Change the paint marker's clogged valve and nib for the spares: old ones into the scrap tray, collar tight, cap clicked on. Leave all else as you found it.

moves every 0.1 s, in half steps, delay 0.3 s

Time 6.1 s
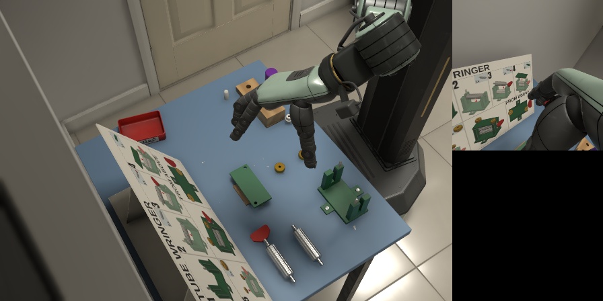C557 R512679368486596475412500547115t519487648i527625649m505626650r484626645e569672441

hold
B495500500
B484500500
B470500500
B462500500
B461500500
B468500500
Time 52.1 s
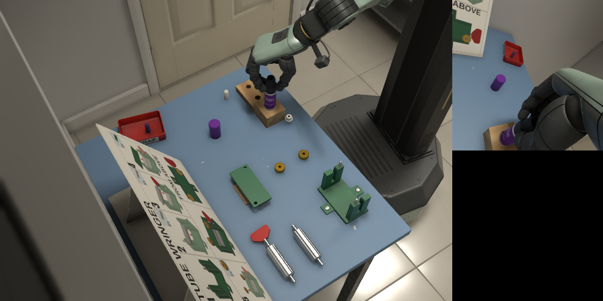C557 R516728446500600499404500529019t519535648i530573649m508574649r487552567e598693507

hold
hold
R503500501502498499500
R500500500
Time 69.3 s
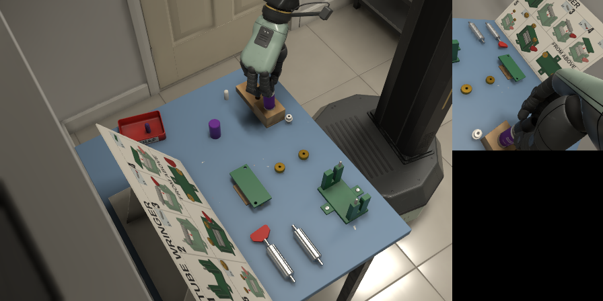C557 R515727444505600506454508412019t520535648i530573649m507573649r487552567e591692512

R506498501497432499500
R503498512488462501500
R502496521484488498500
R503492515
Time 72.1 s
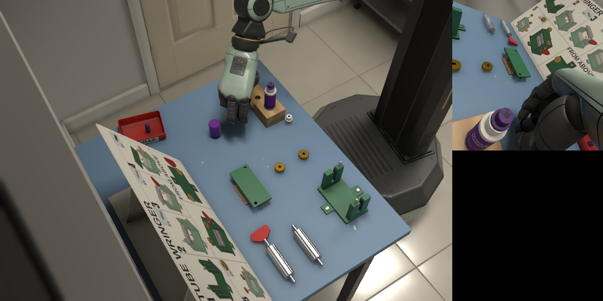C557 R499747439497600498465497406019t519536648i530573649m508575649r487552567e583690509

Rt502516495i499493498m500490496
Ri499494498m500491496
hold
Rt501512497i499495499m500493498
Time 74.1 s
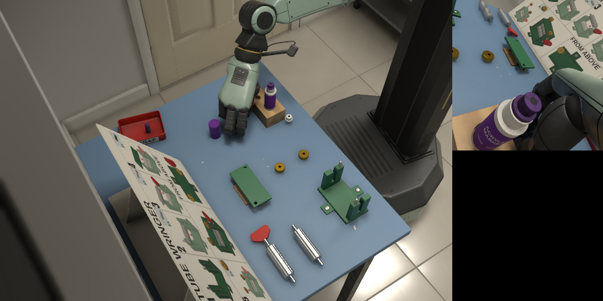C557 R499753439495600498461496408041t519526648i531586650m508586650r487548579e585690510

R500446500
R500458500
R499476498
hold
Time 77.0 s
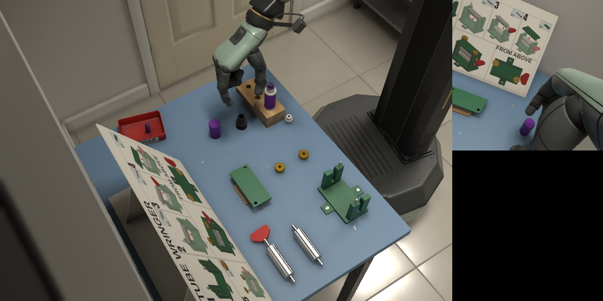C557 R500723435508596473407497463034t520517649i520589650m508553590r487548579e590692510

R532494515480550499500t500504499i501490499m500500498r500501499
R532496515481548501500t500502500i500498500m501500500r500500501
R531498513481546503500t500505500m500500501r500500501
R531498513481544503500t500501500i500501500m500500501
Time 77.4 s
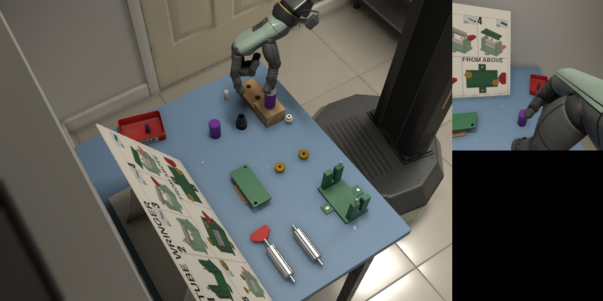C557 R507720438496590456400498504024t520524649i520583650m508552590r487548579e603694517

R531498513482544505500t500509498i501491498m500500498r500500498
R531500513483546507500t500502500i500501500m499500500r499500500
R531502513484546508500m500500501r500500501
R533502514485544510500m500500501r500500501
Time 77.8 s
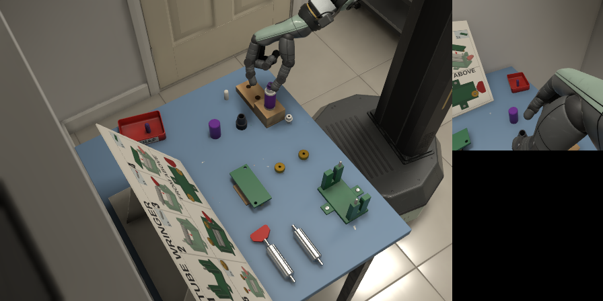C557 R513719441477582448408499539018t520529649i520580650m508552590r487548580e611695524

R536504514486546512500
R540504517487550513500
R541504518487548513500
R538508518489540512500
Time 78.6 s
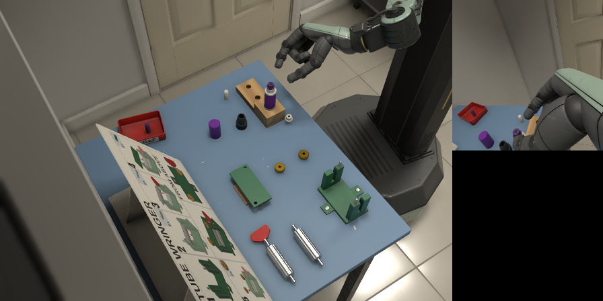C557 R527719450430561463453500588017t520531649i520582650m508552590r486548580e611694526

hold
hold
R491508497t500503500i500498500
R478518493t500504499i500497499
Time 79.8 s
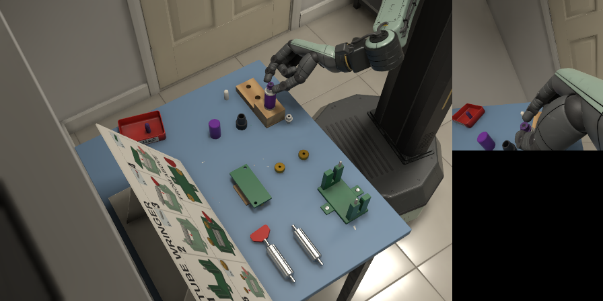C557 R518727447428561467458500591008t519537648i521576649m508552589r487548579e608694518

Rt500502500i500499500
Rt501505500i501496500
hold
Rt500504500i500496500
Rt500503500i500496500
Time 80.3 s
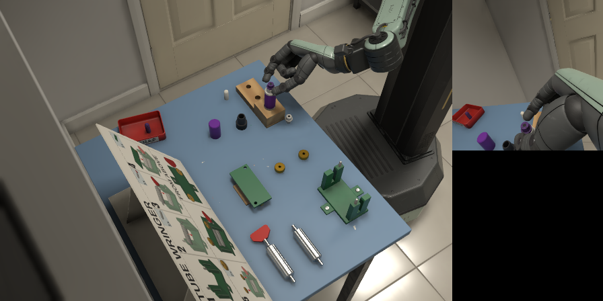C557 R518727447428561467459500591011t519535648i521578650m508552590r486549580e608694518

Rt500503500i500496500
Rt500504500i501495500
Rt500500499i500499500
Rt500504498i500495498m500500498r500500499
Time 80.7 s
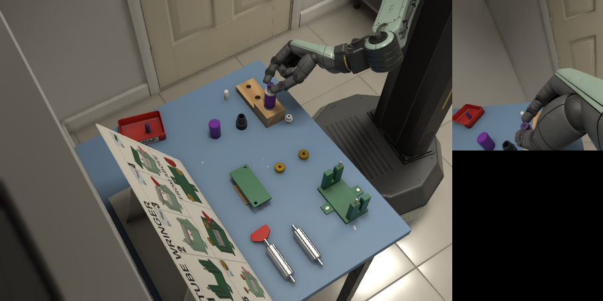C557 R518727447428561467459500591003t520540649i521573650m508552590r486549580e608694518

Rt501508497i501491497m500499496r500500496
Rt501511497i502490496
Rm500500496r500500496
Ri501491497m500500496r500500497
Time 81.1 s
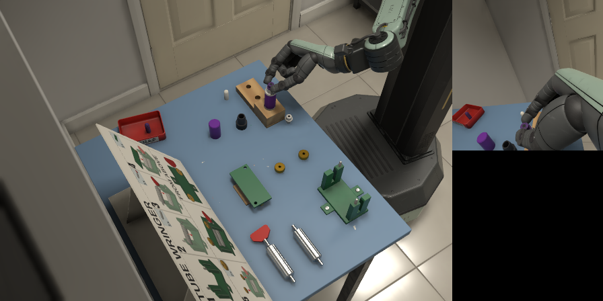C557 R518727447428561467459500591001t519541648i521570650m508552589r486549579e608694518

Rm500500496r500500497
Rm500500496r500501497
R500496500
R500478500m500500496r500501497
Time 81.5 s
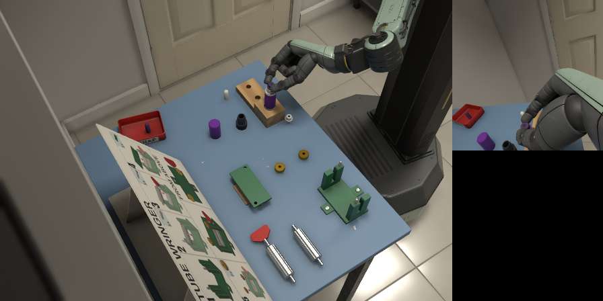C557 R518727447428561467459500591000t519542648i521570649m508552583r487549574e608694518

R494464502500498500500
R462470504502494499500m500501497r500501497
R425486507502492499500
R403504502501488497500
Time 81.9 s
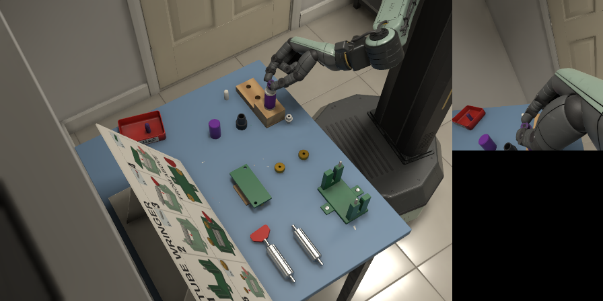C557 R518724447428561467459500591000t519542648i521570650m508552579r486550570e608694518

R391520496501486497500t502509498m500501499r500501499
R389526492502484499500
R391526491502482499500
R394528489502482496500
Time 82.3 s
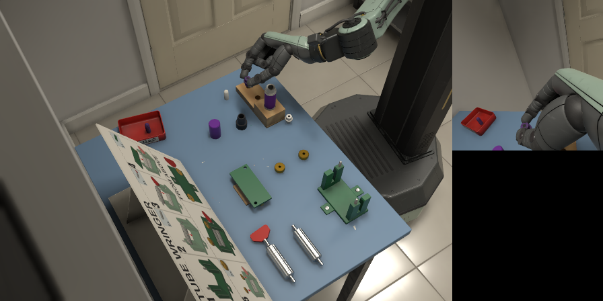C557 R501723447432563462452500588000t519542648i521570650m508553577r486551568e605694515

R393530487502482496500
R392530486503482498500
R395532484503482498500
R406532481502484499500
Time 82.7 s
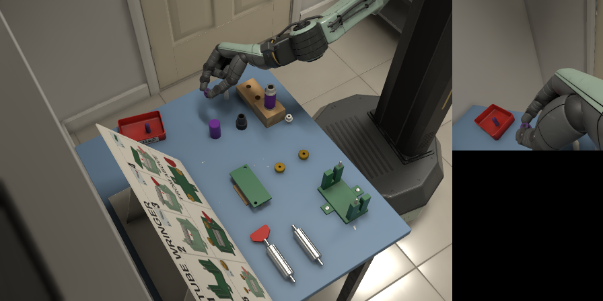C557 R474730443440565453439500579001t520542648i521570650m508554576r486552567e592691506

R414530483502488499500
R428530486501490497500
R446536488501492497500
R457540490502496499500
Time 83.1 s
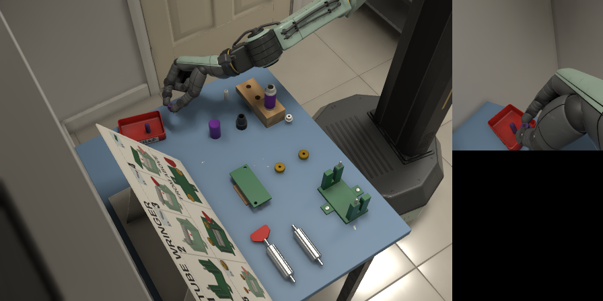C557 R452737439447567448430500571001t520542648i521570650m508554576r486552567e575685498

R474540493500498500500
R492538496
R502526499
R503510501
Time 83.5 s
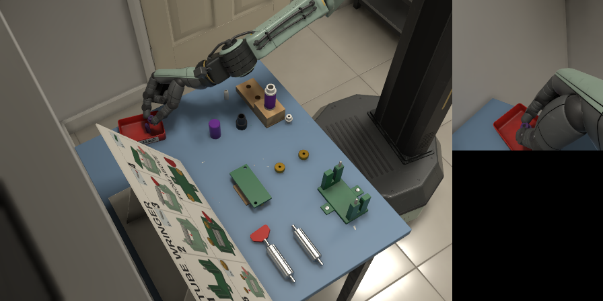C557 R443744437449567446427500568001t520542648i521570650m508554576r486552567e564679493

hold
hold
Ri501492497
Rt501504499i501496499
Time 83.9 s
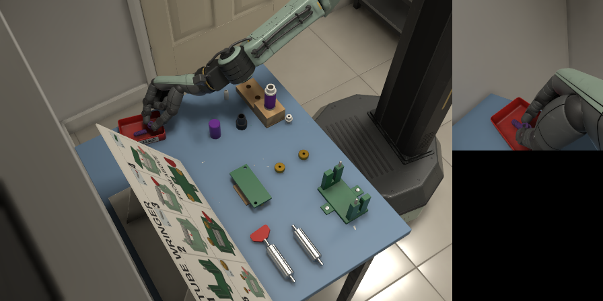C557 R443749437449567446427500568001t520542648i521570650m508554576r486552567e560676491

Rt500499500i500501500
hold
Rt500499500
Rt500499500i500501500
Rt500498500i499502500
Rt500494500i499506500m500500502r500499502
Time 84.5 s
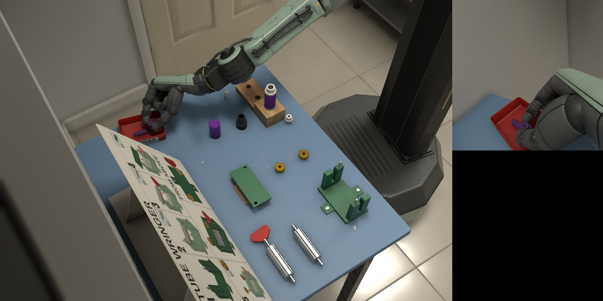C557 R443749436450567446427500568003t519541648i521572650m508554576r486552567e560676491

Rt500494500m500501505r500498506
Ri499504500m500499508r500497508
Ri500502500m500496507r500498508
Ri500501500m500499507r500499506
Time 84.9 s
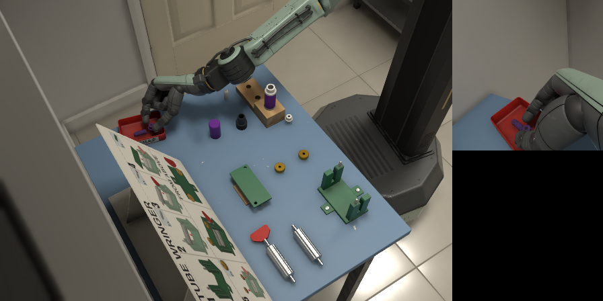C557 R443749436450567446427500568009t519536648i521576650m508554577r486551569e560676491

Rm500499504
Rm500500503r500500502
Rm500501502
Rt500498500i499501500
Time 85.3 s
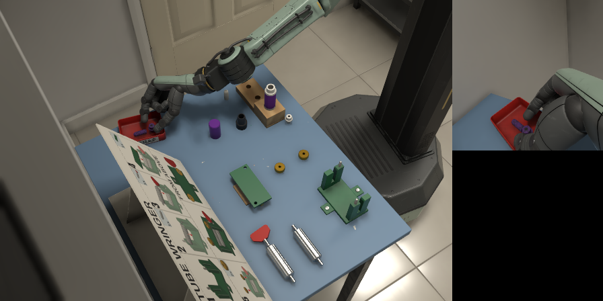C557 R443749436450567446427500568013t519534648i521579650m508552587r487548578e560676491

R500486500t500497500i499502500
R500466500
R509454503
R524452508502502499500
R536452510502506499500
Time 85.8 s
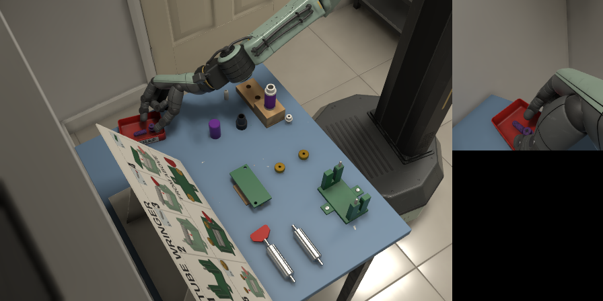C557 R442745436450567446427500568017t519531648i520581650m508553589r487548579e562677492

R551454512502508499500
R567458513503510498500
R578460515503514498500
R590462516502516496500
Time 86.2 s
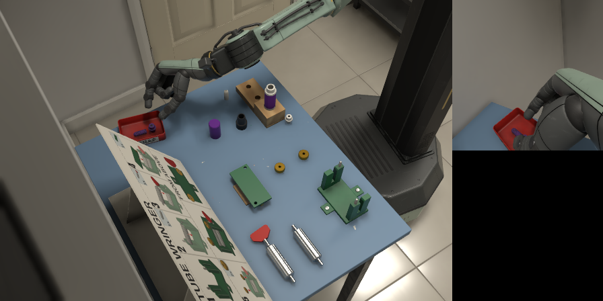C557 R449736438449568448429500571017t519531648i520581650m508553589r487548579e570682496

R598464516504518495500
R599468515504520495500
R600474513504522495500
R602480511506522494500
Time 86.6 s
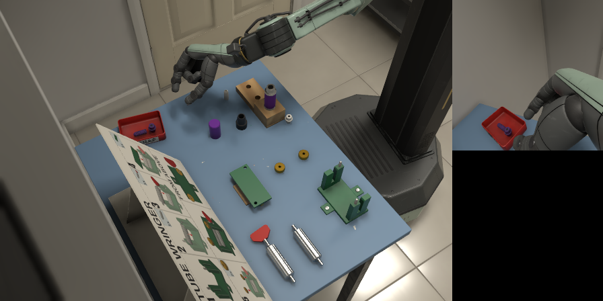C557 R467727443445571455437500578017t519531648i520581650m508553589r487548579e584689501

R602486509506522494500
R603490506503522493500
R603496503503522493500
R604502500504522492500
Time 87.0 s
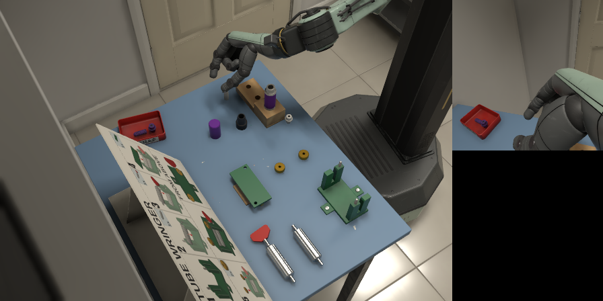C557 R493721447442575469452500588017t519531648i520581650m508553589r487548579e597692506

R603512499504522492500
R601524493503522493500
R596536486503520493500
R588552480502518492500
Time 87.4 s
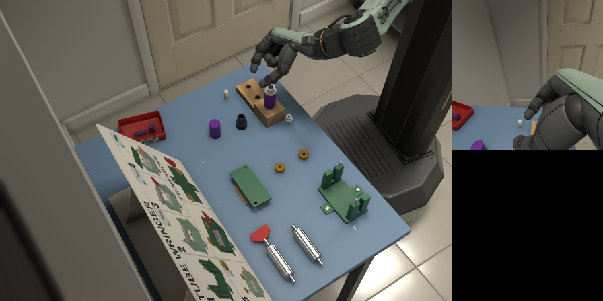C557 R513721448441578478465500594017t519531648i520581650m508553589r487548579e601693507

R568566476500516493500
R540572473501514494500
R516564477502510496500
R496548486
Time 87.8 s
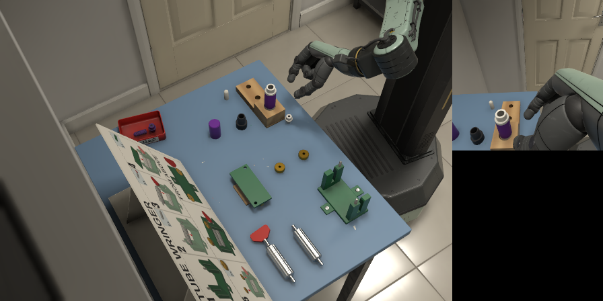C557 R534730445442580488479500598017t519531648i520581650m508553589r487548579e604693505

R488528493
R494512499498500497500
hold
hold
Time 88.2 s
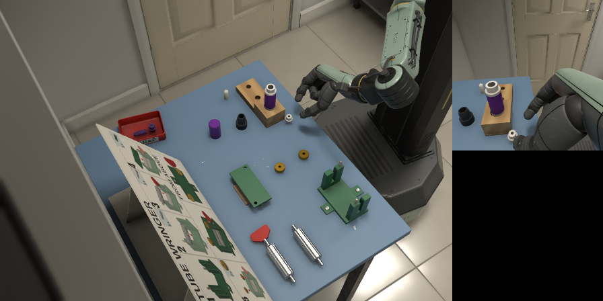C557 R536743441442581492485499599017t519531648i520581650m508553589r487548579e603691498

hold
R490512499t500503500i500498500
R483522499i501496499
R481528501t500501500i500499500
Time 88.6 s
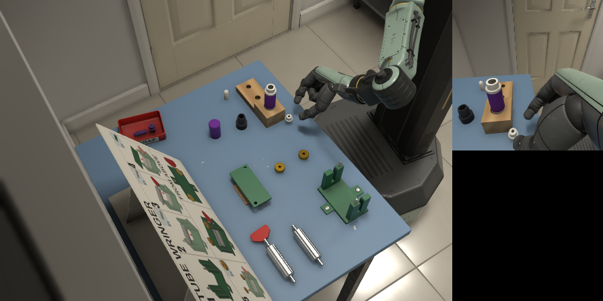C557 R536744441443582491485500599017t519531648i520581650m508553589r487548579e602691497

R483528499t500501500i500499500
R484524498t501505499i501495499m500500498r500500498
R487518499t501500500i499500500m499500500r500501500
Rt500503499i500497499m499500500r500501500
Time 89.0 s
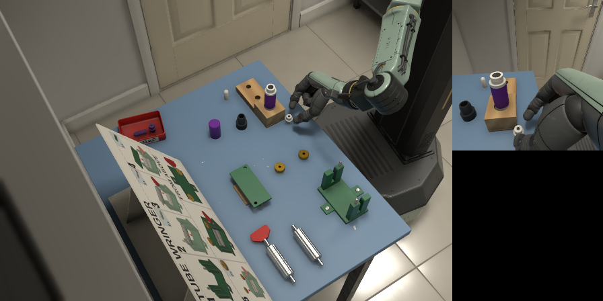C557 R532750441443582492485500599014t519533648i520579650m508553589r487548579e601690495

R499502498t499498501i499502501m500500501r500500501
Rm500500501
R500500500t500498501
Rt500502500i500499500
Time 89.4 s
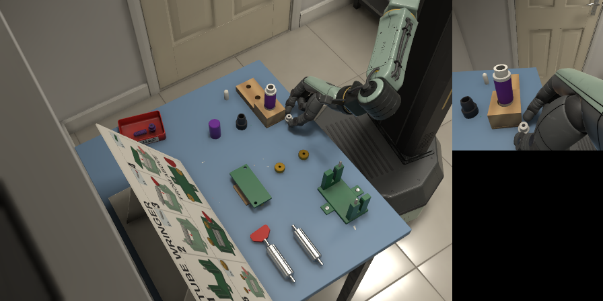C557 R530752441443582492485500599010t520536648i521576649m508553589r487549579e600690494

Rt500506500i500495500
Ri501494500
Rt500505500i501494500
Rt500505500i501494500
Rt500505500i500494500
Rt500501499i500497499
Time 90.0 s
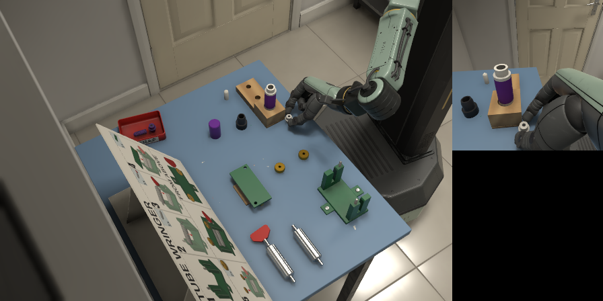C557 R530752441443582491485500599006t519538649i521575650m508553590r487548579e600690494

Rt500505498i501493497m500500498r500500499
Rt501510497i502489496m500500496r500500496
Rt502512496i502489496
Rt501508498i501493498m500500496r500500496
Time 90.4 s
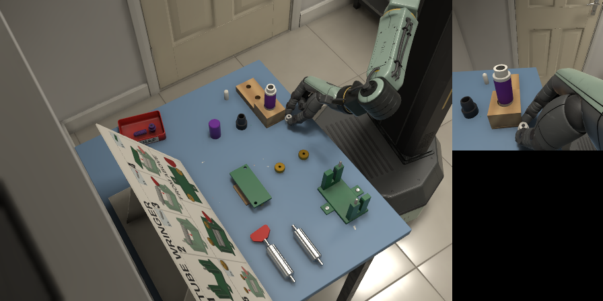C557 R530752441443582492485500599002t519541649i521571651m508553590r487548579e600690494

Rt501504499i501496499m500500496r500500497
Rm500500496r500500497
Rm500500496r500501497
Ri501494498
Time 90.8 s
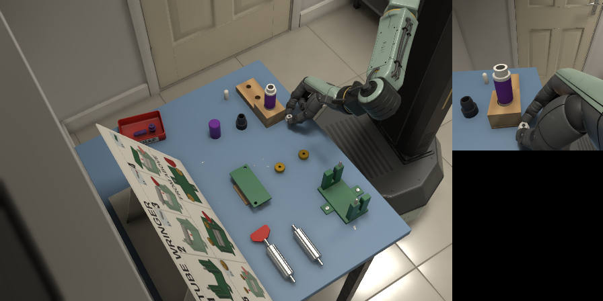C557 R530752441443582492485500599001t519542648i521571650m508553585r487549575e600690494

R500496500t501506498m500500497r500501498
R508480502i501493498r500501498
R517460503t501507498m500500498r500501498
R518438505501492502500t501506499
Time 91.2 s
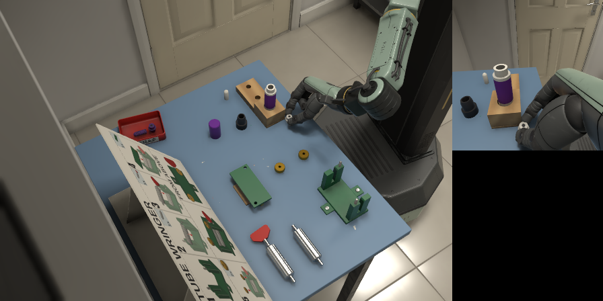C557 R530752441443582492485500599001t519542649i522571650m508553580r487549571e600690494

R513420508503484501500t501507498
R498410511503476501500t501508498i501492498m500501499r500501499
R480408513504468502500t501509497i501491497
R462414518507464503500t501510497i501490497m500500499
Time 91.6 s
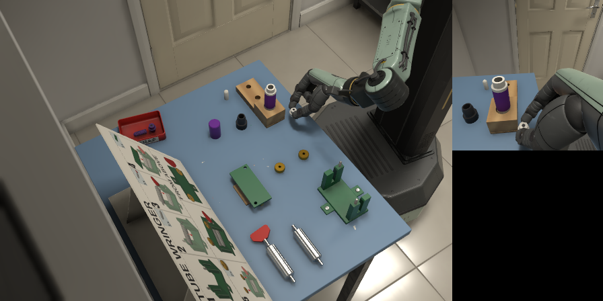C557 R533743441443582490483500598001t519541648i522570650m508553578r486551569e602691498

R448426520505464504500t502511497i502489496m500500499r500500499
R441458520503468505500
R441492520502476503500m500500499
R463518513502486503500i501490497
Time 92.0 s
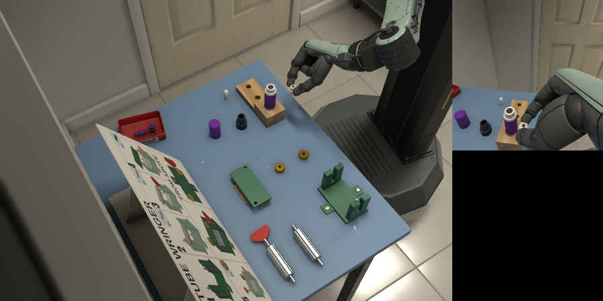C557 R528721444448582478458497590001t519542648i522570650m508554577r486552568e605694510

R486528504502494503500
R498522501501498502500
Rt501509497i501491497
Rt501505498i500494498
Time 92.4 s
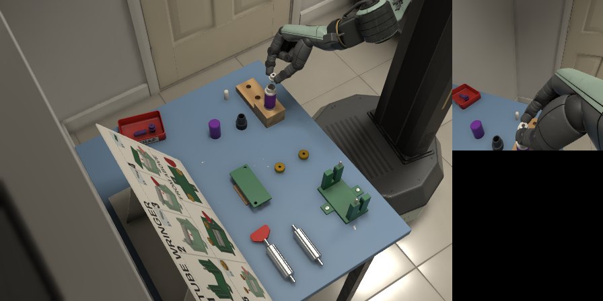C557 R518721447451582472444495583001t520542648i522570650m508554576r486551567e606694515

Rt501504499i500495499m500500501r500500501
R498500501t501505499m500500502r500499502
R497502502496500498500m500499503
R495502503494500494500r500499502
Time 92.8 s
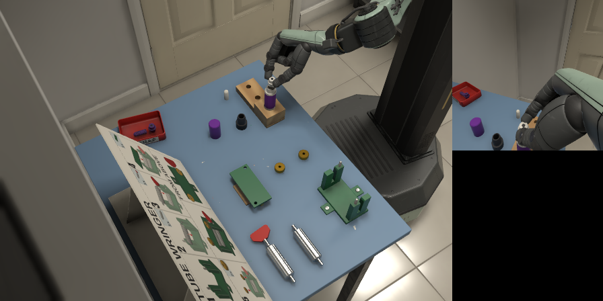C557 R518722447450582472444495582001t519542648i521570650m508554576r486551567e606694515

R497504502496500493500
R498506501
R500508500
R500510500
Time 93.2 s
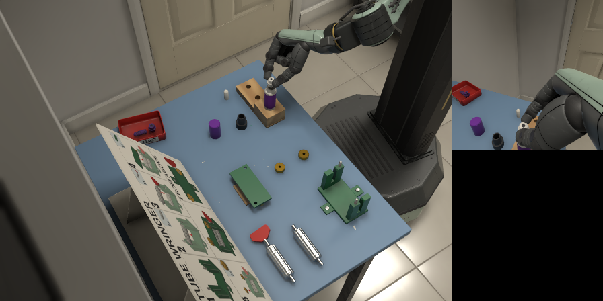C557 R518723447452582470444498583001t519541649i521570651m508553579r487550570e606694516

R500510500
R500508500
R500508500
R500508500
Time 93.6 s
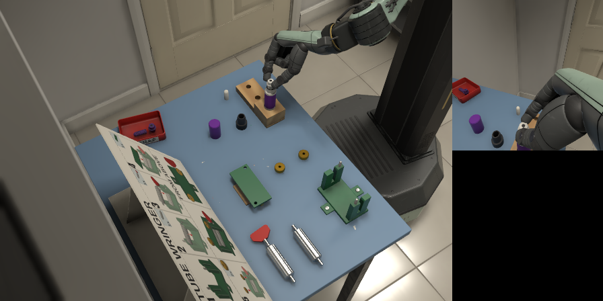C557 R518725447453583469444499583001t519541649i521570651m508553579r487550570e606694516

hold
hold
hold
Rt500503499i500497499
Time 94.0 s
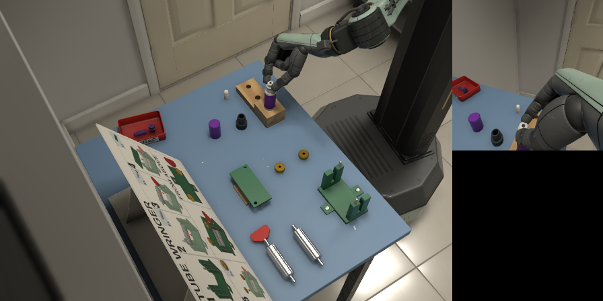C557 R518726447453583469444499583001t519541649i521570651m508553579r487550570e606694516

Rt501500500i500499500
Rt500499500i500501500
hold
Rt500499500i500501500
Rt500499500i500502500
Rt500495500i499506500
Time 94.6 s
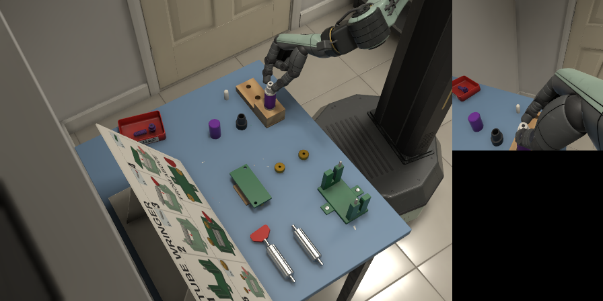C557 R518727447453583469444499583003t520540649i521571651m508553579r487550570e606694516

Rt500492500i499508500m500499504r500499504
Rt500494500m500498505r500499506
Rm500498505r500499507
Ri500501499m500499504
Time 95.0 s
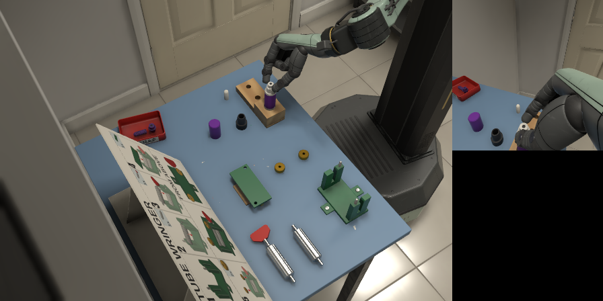C557 R518727447453583469444499583006t519538649i521574651m508553579r487550570e606694516

Rm500500503r500500503
R503494501m500500503
R505482504m500501502
R509466506m500501502
